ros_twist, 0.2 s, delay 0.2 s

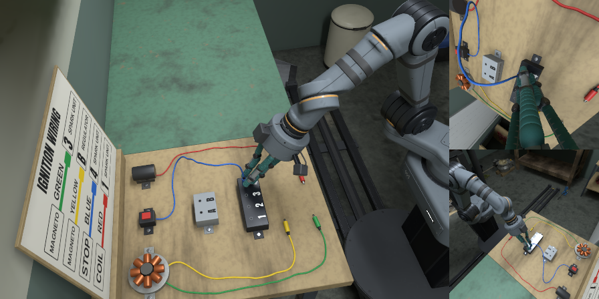R 593 -46 52, 50 0 -87, -44 -86 -25, 14. Base. Camera 693 508 870, -5 -63 -78, -99 14 -5

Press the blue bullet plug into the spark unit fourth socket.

twist: {linear: {x: 0.000, y: 0.000, z: 0.000}, angular: {x: 0.00, y: 0.00, z: 0.00}}
gripper: {position: 0.025}
cmd_vel: {linear: {x: 0.000, y: 0.000}, angular: {z: 0.00}}
